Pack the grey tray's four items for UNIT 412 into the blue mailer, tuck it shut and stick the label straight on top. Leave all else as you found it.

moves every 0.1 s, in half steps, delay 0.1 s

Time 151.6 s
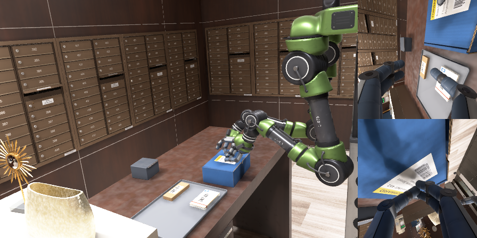C515 R548654609461571442558470424000t500496644i512505646m488505646e661628602 L536632569428550548541587472050t500534646i512467647m488467646e622624489

R517518489
R506516495
hold
hold
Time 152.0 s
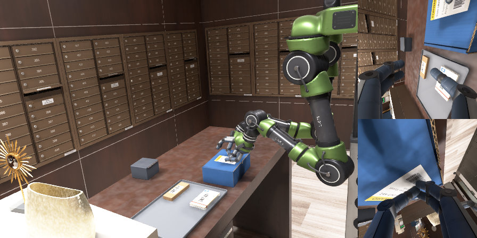C515 R550656608460571441559470425000t500496644i512505646m488505646e663628602 L536632569428550548541587472050t500534646i512467647m488467646e622624489

hold
R503498500t500498500i500500501m500502500
R502486503t500486502i500511502m500512501
R503464518t500474502i500519501m500522501
R501442537500498500500t500472501i500524500m500524500
R503430566t500481499i500520499m500518499
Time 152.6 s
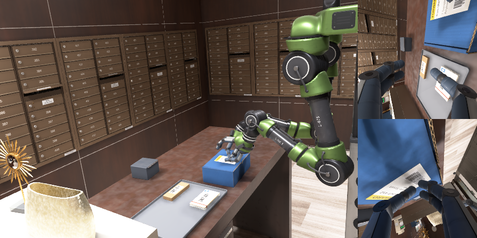C515 R550653609461571441558470425022t500479646i512517647m488519647e662628602 L536633569428550548541587472050t500534646i512467647m488467646e622624489

R502430589500496500500t500491499
R503430603i500506500m500505500
R503432609500496500500i500502500
R503432609500496500500
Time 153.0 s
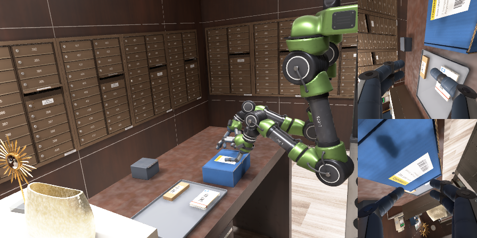C515 R551641624462571440560470426050t500466645i512533647m488532646e653627608 L536632569428550548541587472050t500534646i512467647m488467646e622624489

R503436603
R504446585
R505460562500498500500
R501476534
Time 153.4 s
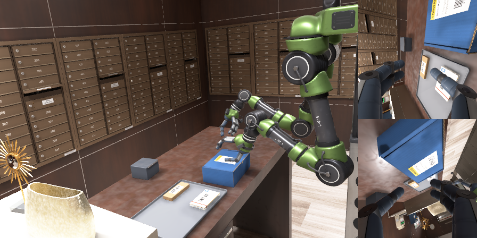C515 R551631640462570440561470427050t500465645i512533647m488533647e645625615 L536632569428550548541587472050t500534646i512467647m488467646e622624489

R501488514
hold
hold
hold
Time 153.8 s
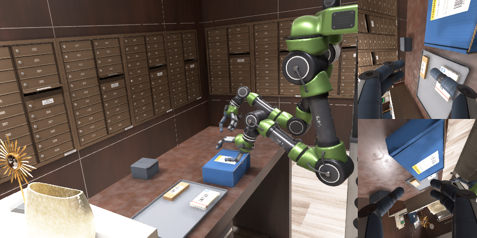C515 R551629644463570439561470427050t500465645i512533647m488533647e643624618 L536632569428550548541587472050t500534646i512467647m488467646e622624489

L502500499
hold
hold
hold
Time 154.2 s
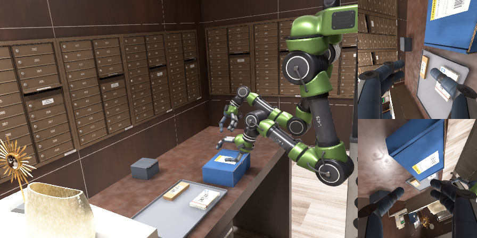C515 R551629644463570440561470427050t500465645i512533647m488533647e643624618 L536633569428550548541587472050t500534646i512467647m488467646e622624489

hold
hold
hold
hold
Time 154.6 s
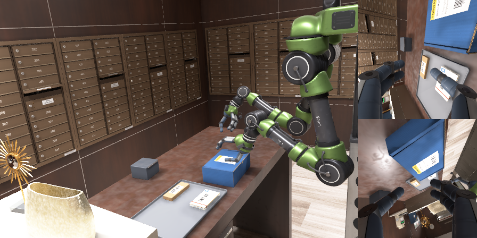C515 R551629644463570440561470427050t500465645i512533647m488533647e643624618 L536633569428550548541587472050t500534646i512467647m488467646e622624489

done
